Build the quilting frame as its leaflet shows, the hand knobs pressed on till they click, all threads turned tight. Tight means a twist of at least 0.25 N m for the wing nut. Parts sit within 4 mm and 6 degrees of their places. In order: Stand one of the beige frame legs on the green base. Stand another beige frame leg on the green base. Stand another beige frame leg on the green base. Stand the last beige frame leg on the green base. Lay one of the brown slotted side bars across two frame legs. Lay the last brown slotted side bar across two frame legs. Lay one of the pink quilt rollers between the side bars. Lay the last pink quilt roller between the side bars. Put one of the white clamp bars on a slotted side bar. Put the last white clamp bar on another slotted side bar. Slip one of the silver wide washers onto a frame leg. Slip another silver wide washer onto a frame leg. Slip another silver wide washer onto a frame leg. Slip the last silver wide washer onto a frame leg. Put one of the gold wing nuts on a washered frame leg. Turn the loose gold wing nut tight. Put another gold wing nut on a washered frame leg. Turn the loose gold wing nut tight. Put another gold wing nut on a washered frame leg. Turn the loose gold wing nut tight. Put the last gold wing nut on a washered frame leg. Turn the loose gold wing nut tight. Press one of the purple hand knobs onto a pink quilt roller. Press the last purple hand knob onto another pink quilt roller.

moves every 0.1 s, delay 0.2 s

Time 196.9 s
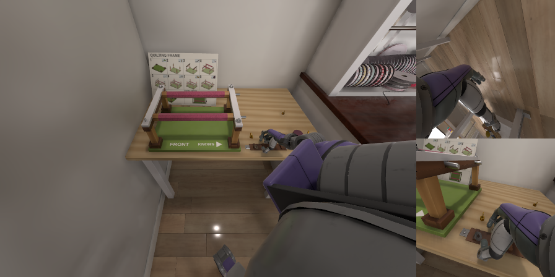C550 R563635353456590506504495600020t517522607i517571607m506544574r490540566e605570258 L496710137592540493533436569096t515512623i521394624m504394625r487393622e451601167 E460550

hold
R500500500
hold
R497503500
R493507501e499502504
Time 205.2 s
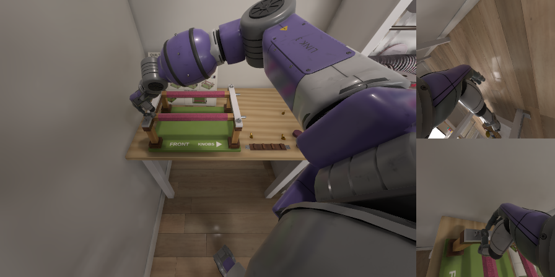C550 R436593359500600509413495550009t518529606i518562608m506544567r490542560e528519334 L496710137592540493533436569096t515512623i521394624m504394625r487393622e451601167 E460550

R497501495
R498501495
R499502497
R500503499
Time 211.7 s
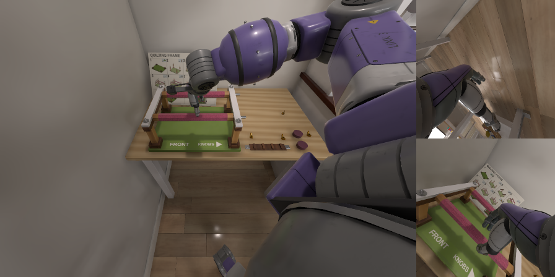C550 R489584359503600506479495598042t515518624i523575625m506575625r490540566e566517329 L496710137592539493533436569096t515512623i521394624m504394625r487393622e451601168 E460550

R544502502500520500500
R543501503500520501500
R544501503499520501500
R544501502499519500500
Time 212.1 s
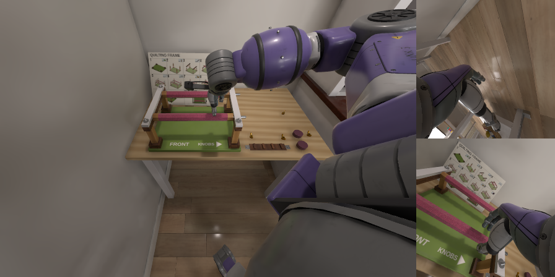C550 R509584360503600505510495599041t515519624i523575625m506575625r490540566e581523323 L496710137592540493533436569096t515512623i521394624m504394625r487393622e451601167 E460550

R543501502499519500500
R542502502500519500500
R543502503500519500500
R544501503500519500500
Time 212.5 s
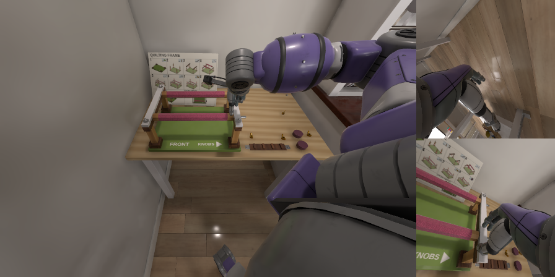C550 R527584361502600503537496593041t515519624i523575625m506575625r490540566e591528316 L496710137592540493533436569096t515512623i521394624m504394625r487393622e451601167 E460550

R543501502500519500500
R544502502500520500500
R544502502499520501500
R544501502499519501500e513511481
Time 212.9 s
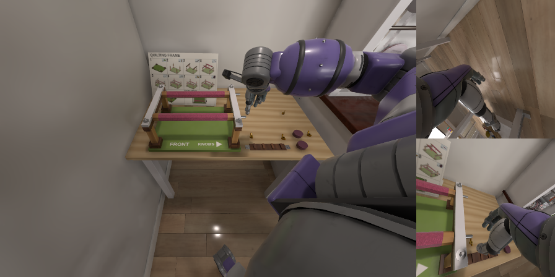C550 R543585362503600503558496581041t515519624i523575625m506575625r490540566e597531310 L496710137592540493533436569096t515512623i521394624m504394625r487393622e451601167 E460550

R543502502500519500500e511512484
R544503503500520500500
R543507503500520500500
R543510502500519501500
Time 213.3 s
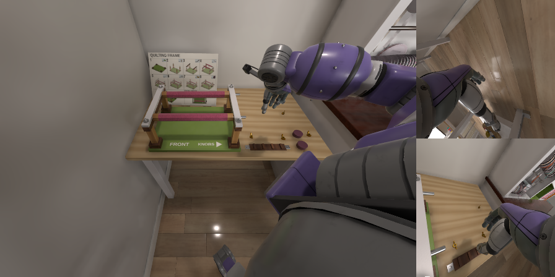C550 R564586362502600501581498559041t515519624i523575625m506575625r490540566e603536301 L496710137592539493533436569096t515512623i521394624m504394625r487393622e451601167 E460550

R544516502500519500500
R544522502500519500500
R541531502500518500500
R535538502500516500500
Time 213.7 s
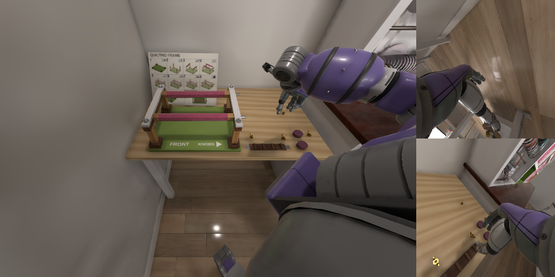C550 R582591363501600500594499534041t515519624i523575625m506575625r490540566e606538296 L496710137592540493533436569096t515512623i521394624m504394625r487393622e451601167 E460550

R528545502500513500500e496491508
R521549501500509500500e493486515
R513550500500505500500e488487520
R507549500501503500500e485492524
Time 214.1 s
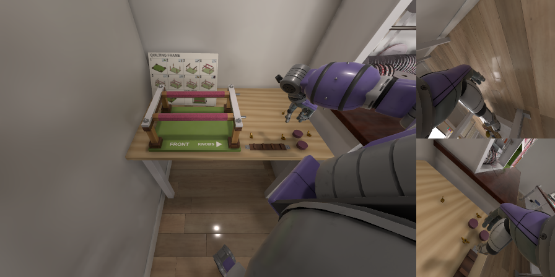C550 R595608364500600500599500514041t515519624i523575625m506575625r490540566e604535299 L496710138592540493533436569096t515512623i521394624m504394625r487393622e452601168 E460550

R503539501501502500500e484495522
R501529500
R500514500
hold
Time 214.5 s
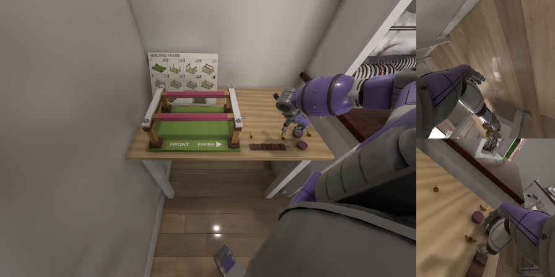C550 R598626364500600500600500509041t515519624i523575625m506575625r490540566e598533308 L496710137592540493533436569096t515512623i521394624m504394625r487393622e452601168 E460550

R500500500
hold
R500500500
hold
R500501501t500503500i500497500m500498500
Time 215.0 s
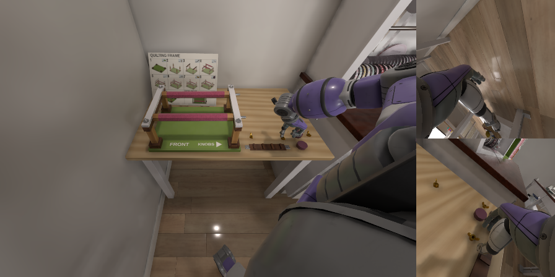C550 R598628364500600500600500509041t515519624i523575625m506575625r490540566e597533309 L496710137592540493533436569096t515512623i521394624m504394625r487393622e452601168 E460550

R499507506t500505500i500495500m500495500
R499514511t500505500i500495500
R498518512500499500500t500505500i500495500m500495500
R499518509t500504500i500495500m500495500
R500513504t500504500i500495500m500495500e491507507
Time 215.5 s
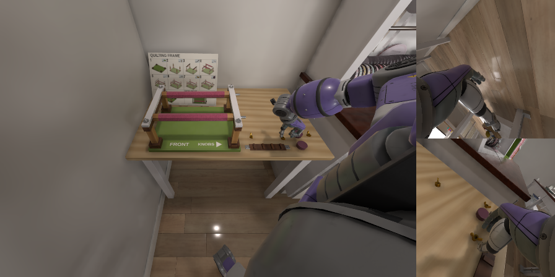C550 R598631367500600500600500509033t515523624i523571625m506571625r490540566e595534312 L496710137592540493533436569096t515512623i521394624m504394625r487393622e452601168 E460550

R500508501t500504500i500495500m500495500e497506502
R500504500t500505500i500495500m500495500
Rt500505500i500495500m500495500
Rt500505500i500495500m500495500
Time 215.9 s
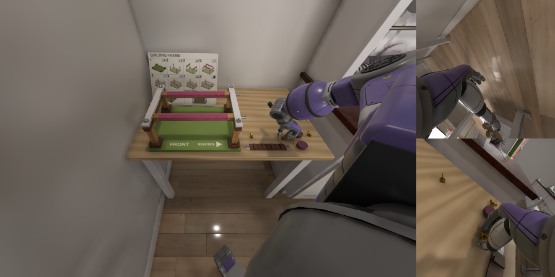C550 R598637369500600500599500510020t515528625i523564625m506564625r490540566e590536316 L496710137592540492533436569096t515512623i521394624m504394625r487393622e451601167 E460550

Rt500505500i500495500m500495500
Rt500505500i500495500m500495500
Rt500500499i500494500m501500500
Ri500494500m500501499
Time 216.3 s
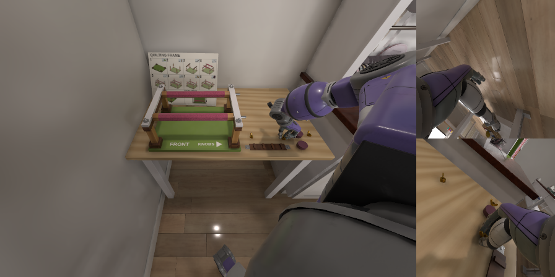C550 R598637369500600500599500510011t515533625i524558626m506559626r490540566e590536316 L496710137592540493533436569096t515512623i521394624m504394625r487393622e451601167 E460550

Rt500505499i500499500m500497499
Rt500511498i499499498m500494498r500500499
Rt501512497i499499498m500494498r500500497
Ri499497498
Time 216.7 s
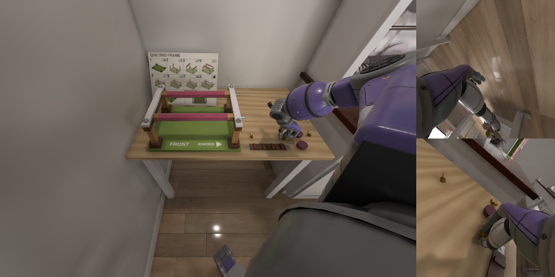C550 R598637369500600500599500510008t515533625i524554626m506558626r490540566e590536316 L496710137592540493533436569096t515512623i521394624m504394625r487393622e451601167 E460550

Rr500500497
R500498500m499493497r500500497
R497488499500496500500t500509498
R494478499500490500500r500500497
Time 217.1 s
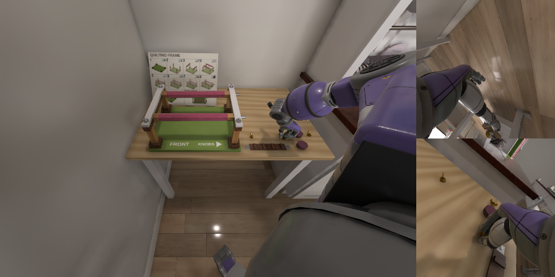C550 R598637369500600500599500510006t516535624i523554625m507559626r490540562e590536316 L496710137592540493533436569096t515512623i521394624m504394625r487393622e451601167 E460550

R488477498500480500500
R482481497500471501500t500510497r500501497
R478483497500465501500t500512496m500492497
R477483496500463500500t500513496i499496499
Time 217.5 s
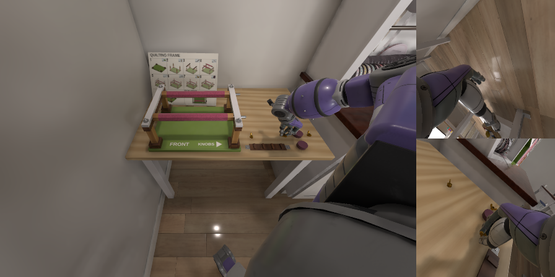C550 R595630368500600500597500525006t516535625i523554625m506558626r490541559e596533310 L496710137592540493533436569096t515512623i521394624m504394625r487393622e451601167 E460550

R478484496500464500500m500492496r499501499
R478483496500464500500t500512496m499491496
R478483496500464501500r500501499
R478483496500465501500
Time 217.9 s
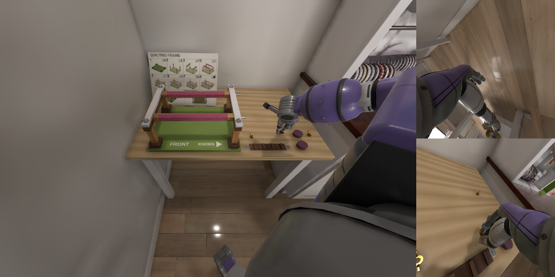C550 R585622367500600500568500574006t516535625i523554625m506559626r490542556e605529298 L496710137592540493533436569096t515512623i521394624m504394625r487393622e451601167 E460550

R477483497500464501500
R478483497500464500500
R478483497500464501500
R477483496500463501500e503487491
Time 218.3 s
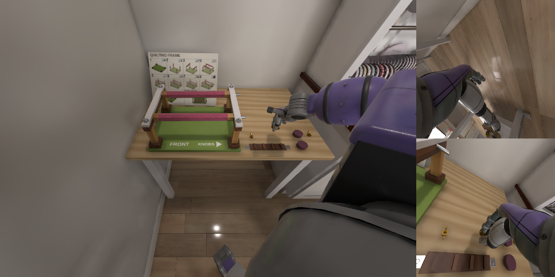C550 R577616365500600500529500596006t516536625i523554625m506558626r490543556e609526292 L496710137592540493533436569096t515512623i521394624m504394625r487393622e451601167 E460550

R478483496500464501500
R478483497500465501500t499511496
R481485497499469501500e492477509
R483488498500473500500e493485509
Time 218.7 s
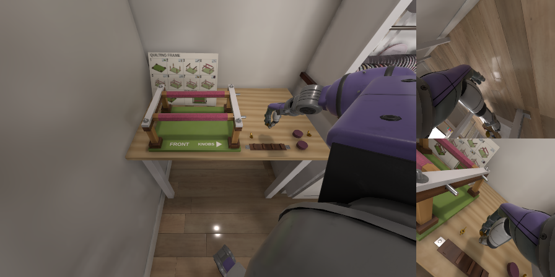C550 R567609364500600500478500597006t516536625i523554625m506558626r490543556e610520289 L496710137592540493533436569096t515512623i521394624m504394625r487393622e451601167 E460550

R485489499500475500500e499500503
R483488498500472500500e502514501
R479485497500467501500e503521501
R476483496500464501500
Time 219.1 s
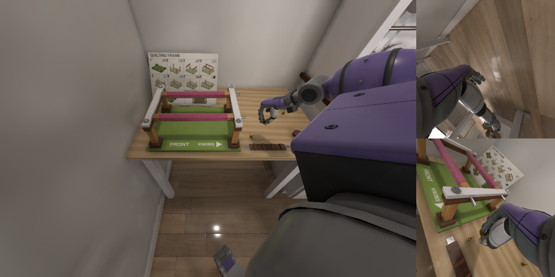C550 R559603363500600500437500578006t515535624i523554625m505558626r490543556e608516291 L496710137592540493533436569096t515512623i521394624m504394625r487393622e452601168 E460550

R476482496500463501500
R478483497499464500500
R478483497500464500500
R477483497500463500500
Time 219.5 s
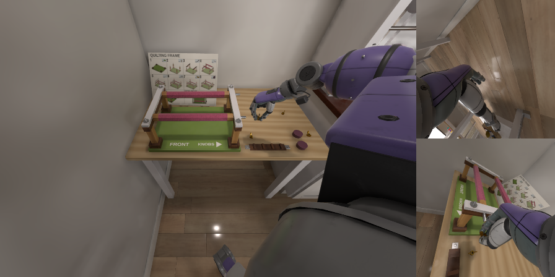C550 R551597362500600500410499543006t515535624i523554625m505558626r490543556e608522294 L496710137592540493533436569096t515512623i521394624m504394625r487393622e452601168 E460550

R477483497500463500500
R477483496499463500500t498512497m500491496
R477483496500464499500
R478484497500464499500
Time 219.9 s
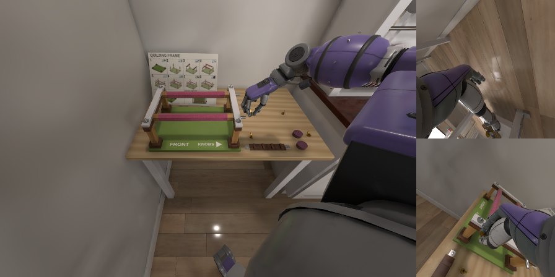C550 R541589360499600500401499486006t515535624i523554625m506558626r490543556e599527306 L496710137592540493533436569096t515512623i521394624m504394625r487393622e452601168 E460550

R478486497500464499500
R478493497499466500500
R480502497500468500500
R487512498500479499500
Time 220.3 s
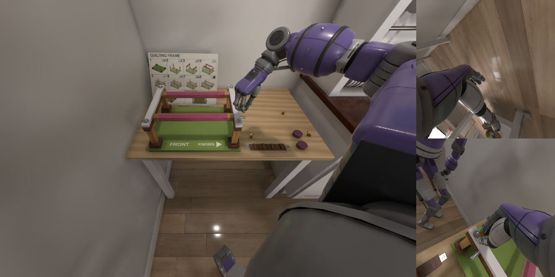C550 R531582359499600500421499439006t514535625i523553625m506558626r490543556e588531318 L496710137592540493533436569096t515512623i521394624m504394625r487393622e452601168 E460550

R493518499500489499500
R498515499
Rt500512496i500498499m500490495
R500501500
